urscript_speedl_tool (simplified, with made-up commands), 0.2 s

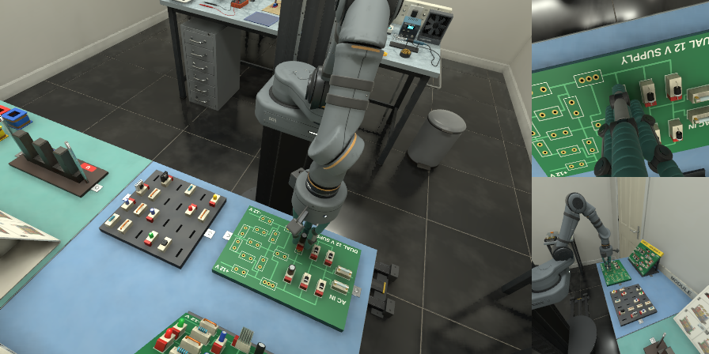R 147 615 370, 0 100 0, 99 0 13, 19. Base. Camera 1466, 7 73 68, 100 -9 0

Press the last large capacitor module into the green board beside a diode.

speedl(in_tool([-0.003, 0.002, 0.003, 0.00, 0.00, 0.00]), a=5)
rq_move(255)
set_base([0.000, 0.000, 0.00])
